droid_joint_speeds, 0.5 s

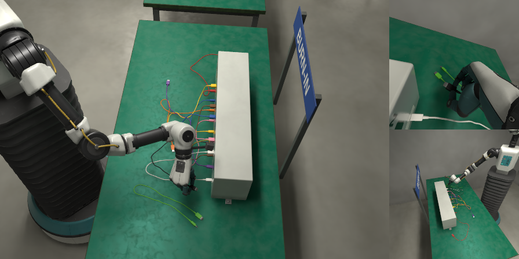R joints 4 42 71 6 -99 144, 280 -654 84, 14 -25 -96, -87 -50 0, 4, tips 18 32 108, 18 58 110, 7 44 64, -10 41 57, -22 41 52. Torso joints 439. Base. Camera -131 -1110 1344, 39 42 -82, 77 -64 3

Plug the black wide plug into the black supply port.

[0.06, -0.15, 0.30, -0.26, -0.09, -0.38, 1.00, 0.000, 0.007, -0.004, 0.001, -0.005, -0.005, 0.000, 0.002, -0.001, 0.000, 0.004, -0.003, 0.000, 0.000, 0.000, 0.000, 0.000, 0.000, 0.000]
